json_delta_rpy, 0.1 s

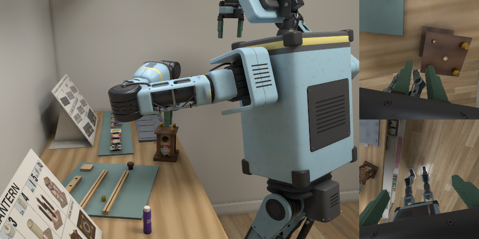R 417 -114 491, 0 0 -100, 0 -100 0, 110. L 336 284 171, 1 1 -100, 64 -76 0, 24. Base. Camera -634 963 578, 76 -57 -31, -60 -80 1

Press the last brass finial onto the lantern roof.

{"left": {"position": {"x": -7.3, "y": 21.1, "z": -5.6}, "rotation": {"roll": 0.1, "pitch": -0.3, "yaw": 0.3}}}
